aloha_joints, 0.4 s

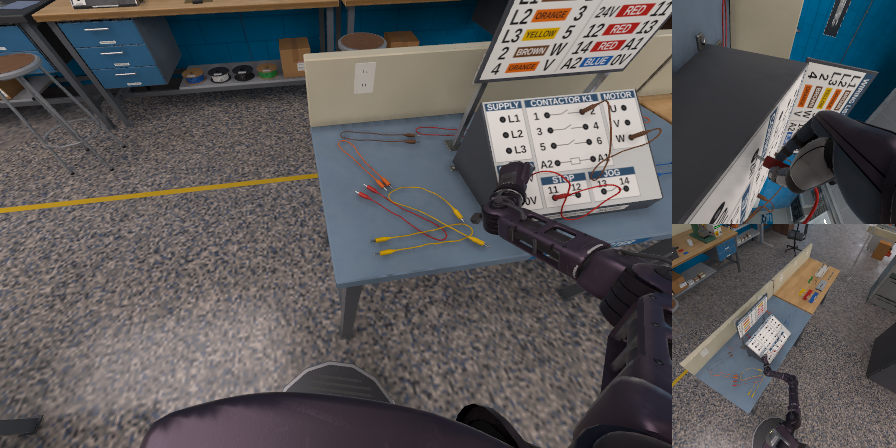R joints 60 50 -88 73 -28 -60 67, 647 -420 122, 44 -81 -38, 84 23 48, 2, tips 12 29 104, 13 49 106, 6 38 53, -8 36 47, -19 35 43. Torso joints 721. Base. Head 6 55. Camera 123 5 582, 57 7 -82, 11 -99 0
[1.050, 0.876, -1.538, 1.278, -0.495, -1.040, 1.175, 0.02, 0.012, 0.029, 0.104, 0.013, 0.049, 0.106, 0.006, 0.038, 0.053, -0.008, 0.036, 0.047, -0.019, 0.035, 0.043, 0.721, 0.000, 0.000, 0.000, 0.113, 0.954]

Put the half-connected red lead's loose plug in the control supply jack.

[1.041, 0.852, -1.537, 1.235, -0.507, -1.026, 1.194, 0.00, 0.013, 0.041, 0.100, 0.016, 0.036, 0.100, 0.006, 0.038, 0.053, -0.008, 0.036, 0.048, -0.018, 0.035, 0.043, 0.721, 0.000, 0.000, 0.000, 0.113, 0.954]
